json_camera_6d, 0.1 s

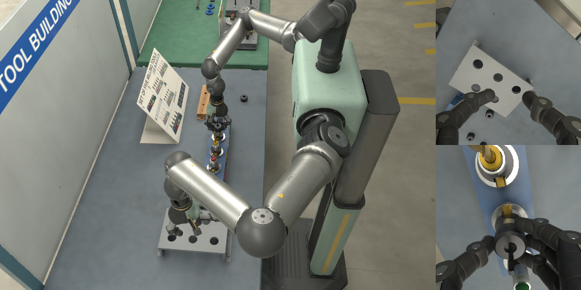R 2 -84 1661, 4 66 75, -97 -15 19, 32, tips 0 -24 145, 23 16 145, 0 26 146, -23 16 145. L -94 260 1147, 4 65 76, -90 36 -26, 32, tips 0 26 145, 23 -103 129, 0 -24 146, -23 -102 129. Base. Camera 1346, -5 -66 -75
{"right": {"position": [0.002, -0.084, 1.661], "rotation": [-0.238, 0.739, -0.630, -0.970, -0.151, 0.189], "gripper": 0.032, "thumb": [0.000, -0.024, 0.145], "index": [0.023, 0.016, 0.145], "middle": [0.000, 0.026, 0.146], "ring": [-0.023, 0.016, 0.145]}, "left": {"position": [-0.094, 0.260, 1.147], "rotation": [0.443, 0.667, -0.599, -0.896, 0.358, -0.263], "gripper": 0.032, "thumb": [0.000, 0.026, 0.145], "index": [0.023, -0.103, 0.129], "middle": [0.000, -0.024, 0.146], "ring": [-0.023, -0.102, 0.129]}, "base": [0.000, 0.000, 0.000]}

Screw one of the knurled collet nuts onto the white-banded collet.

{"right": {"position": [0.002, -0.083, 1.662], "rotation": [-0.228, 0.741, -0.631, -0.973, -0.143, 0.183], "gripper": 0.017, "thumb": [0.000, -0.018, 0.143], "index": [0.023, 0.016, 0.144], "middle": [0.000, 0.019, 0.144], "ring": [-0.023, 0.016, 0.145]}, "left": {"position": [-0.095, 0.260, 1.148], "rotation": [0.443, 0.668, -0.598, -0.896, 0.358, -0.263], "gripper": 0.032, "thumb": [0.000, 0.026, 0.145], "index": [0.023, -0.103, 0.128], "middle": [0.000, -0.024, 0.146], "ring": [-0.023, -0.102, 0.129]}, "base": [0.000, 0.000, 0.000]}
